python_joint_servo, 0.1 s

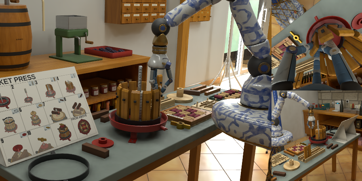R joints -30 20 14 106 -5 55 20, 381 290 193, -1 1 -100, 90 44 -1, 6, tips 0 -20 146, 6 4 145, -6 4 145. Torso joints 520. Base. Camera -416 1544 572, 57 -78 -25, -80 -59 4
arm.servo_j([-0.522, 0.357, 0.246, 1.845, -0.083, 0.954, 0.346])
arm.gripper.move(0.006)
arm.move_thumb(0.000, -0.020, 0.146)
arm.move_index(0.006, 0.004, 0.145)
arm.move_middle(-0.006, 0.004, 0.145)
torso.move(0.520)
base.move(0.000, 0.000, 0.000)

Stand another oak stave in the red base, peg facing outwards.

arm.servo_j([-0.522, 0.364, 0.245, 1.861, -0.086, 0.930, 0.348])
arm.gripper.move(0.000)
arm.move_thumb(0.000, -0.009, 0.141)
arm.move_index(-0.006, -0.003, 0.137)
arm.move_middle(0.006, -0.004, 0.138)
